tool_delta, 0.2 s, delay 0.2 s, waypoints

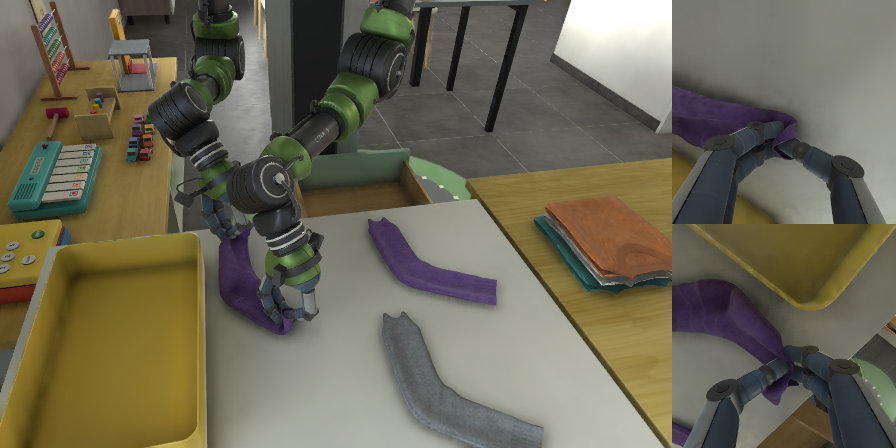R -171 584 661, 7 100 -6, -80 9 59, 0, tips 0 -2 140, 12 7 144, -12 7 144. L -55 620 500, -10 99 -6, 84 6 -54, 0, tips 0 2 138, 12 -8 143, -12 -7 142. Base. Camera 1416, 3 64 77, 100 -4 0

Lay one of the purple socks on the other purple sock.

R500500500499501500501t500518488i500481490m500480490 L500493501501501500500t500488495i500515494m500513495 B500500500
